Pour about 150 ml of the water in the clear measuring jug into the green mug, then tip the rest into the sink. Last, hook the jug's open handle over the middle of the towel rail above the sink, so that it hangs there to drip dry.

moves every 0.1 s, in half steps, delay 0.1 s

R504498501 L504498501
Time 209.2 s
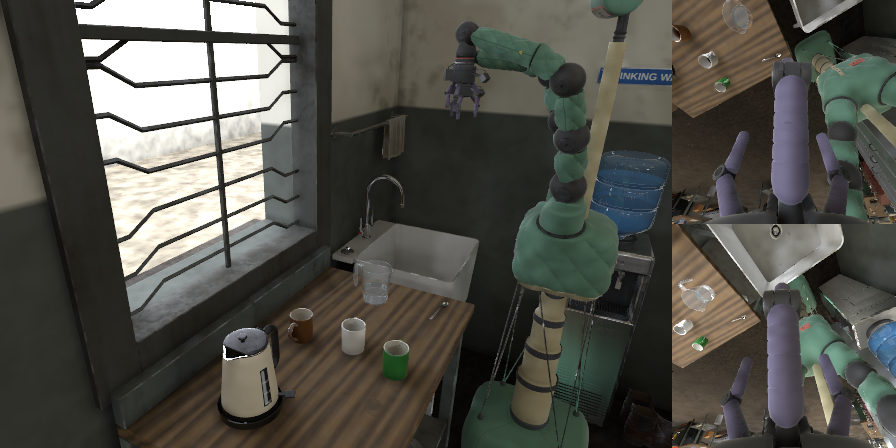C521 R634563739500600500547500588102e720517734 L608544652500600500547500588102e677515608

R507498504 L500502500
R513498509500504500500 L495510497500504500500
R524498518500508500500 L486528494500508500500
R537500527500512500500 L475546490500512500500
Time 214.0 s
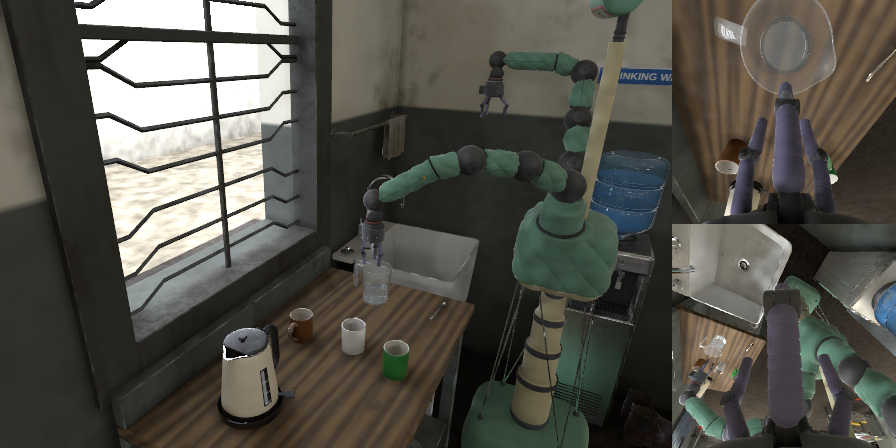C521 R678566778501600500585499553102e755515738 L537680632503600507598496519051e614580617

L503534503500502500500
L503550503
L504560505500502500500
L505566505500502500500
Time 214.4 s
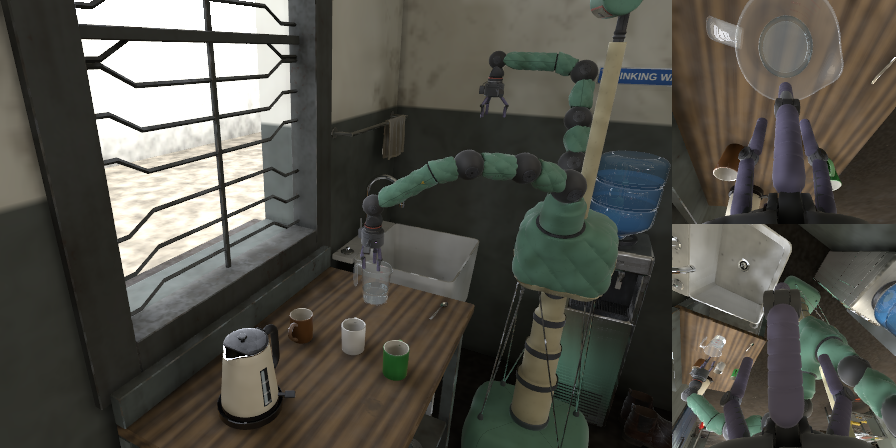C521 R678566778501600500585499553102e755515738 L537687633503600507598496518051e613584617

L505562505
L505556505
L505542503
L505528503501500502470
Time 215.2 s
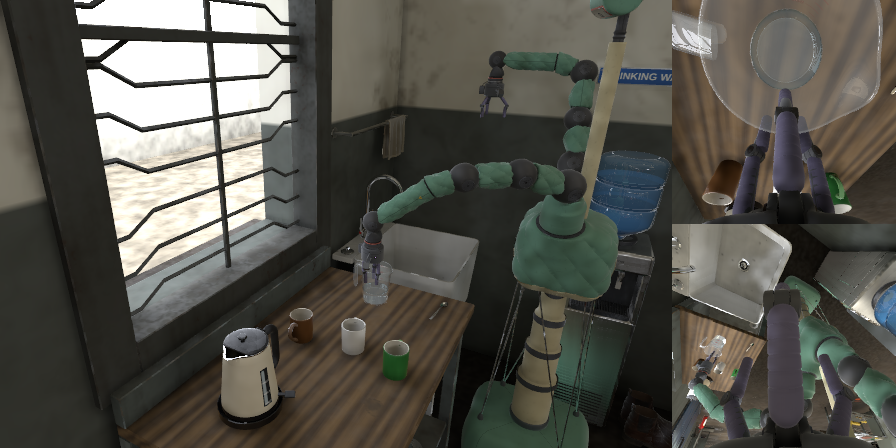C521 R678566778501600500585499553102e755515738 L537701633502600508598496518027e611595619

hold
L502494499500500500479
hold
hold
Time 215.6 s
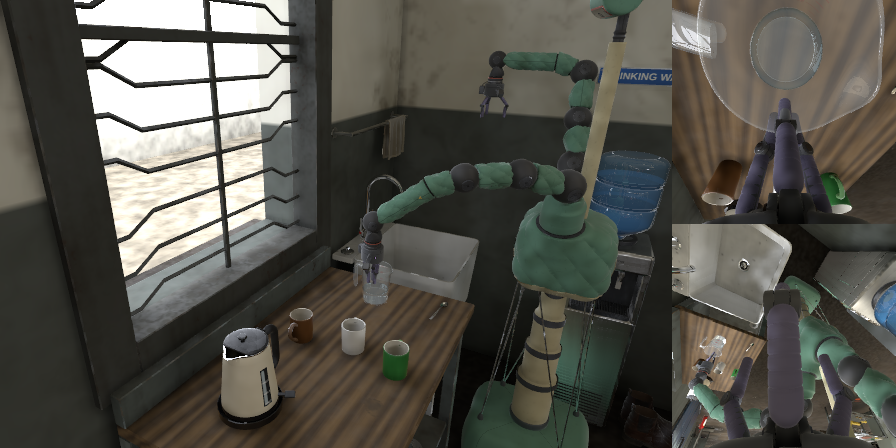C521 R678566778501600500585499553102e755515738 L537701633503600508598496518009e611595618

hold
hold
hold
L502492501
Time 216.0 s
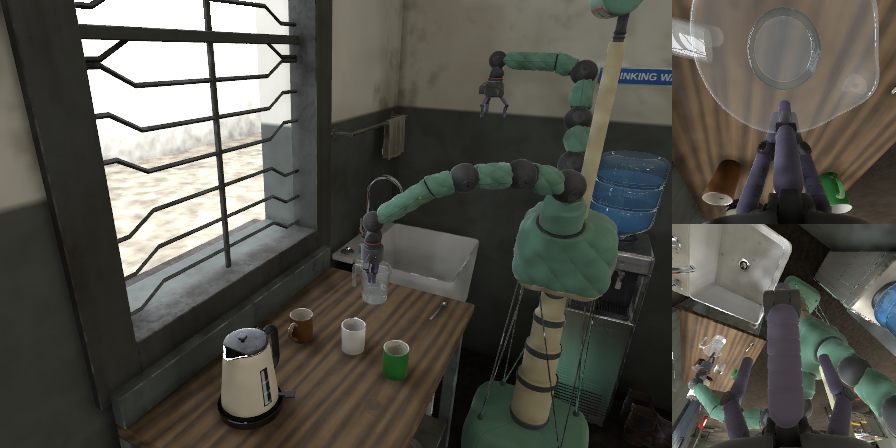C521 R678566778501600500585499553102e755515738 L537701633503600507598496517008e611596619

L504486501
L504474501
L502460499
L502450499
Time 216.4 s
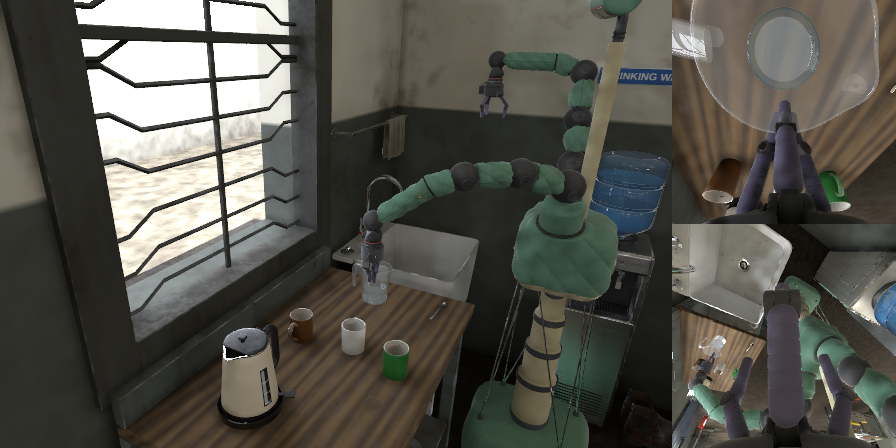C521 R678566778501600500585499553102e755515738 L537700633502600507598497518008e611594619

L504442501
L504448501
L502456501
L504472501
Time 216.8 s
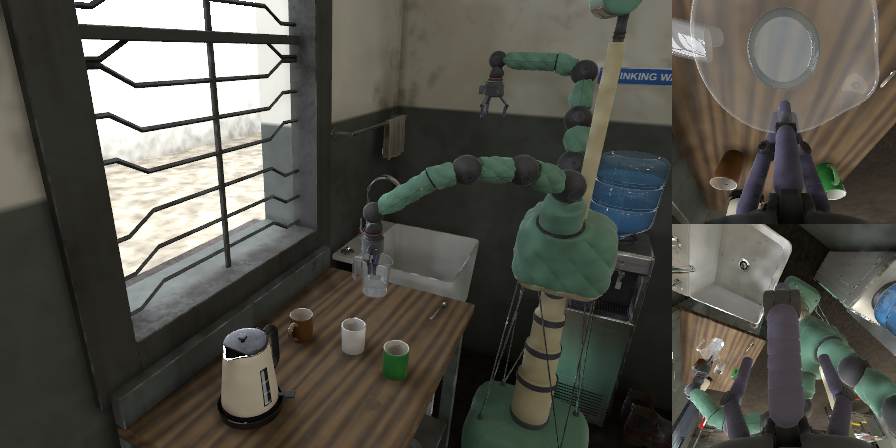C521 R678566778501600500585499553102e756515738 L537692633502600507598497518008e612588618

hold
hold
L504492501504500499500
hold
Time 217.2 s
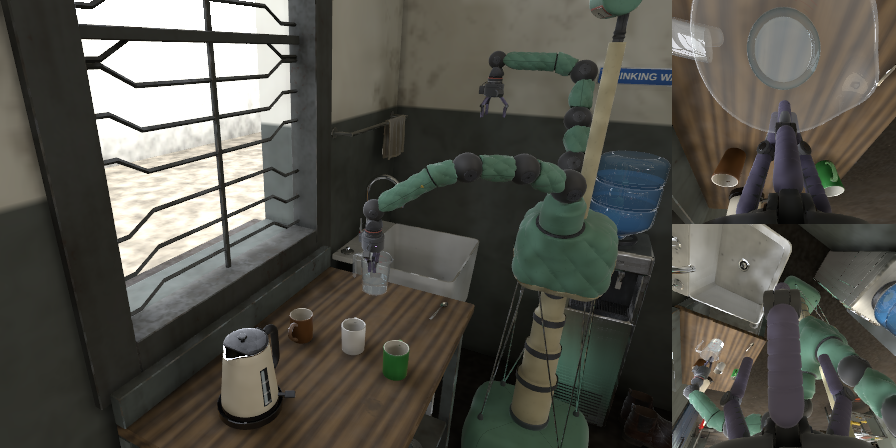C521 R678566778501600500585499553102e755515738 L537690633502600507598496518008e612586618

L502492499
hold
hold
L504482501
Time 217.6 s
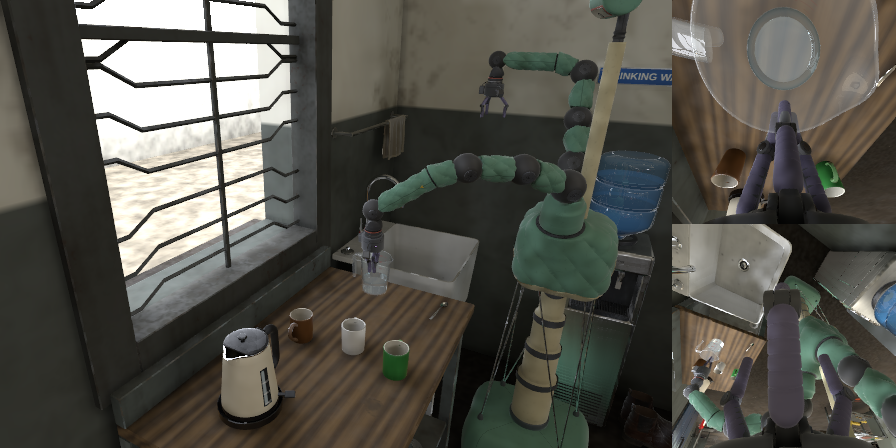C521 R678566778501600500585499553102e755515738 L537690633503600508598496518008e612587618

L504468501
L504446501502496501500
L502424501502494501500
L502398501502492501500
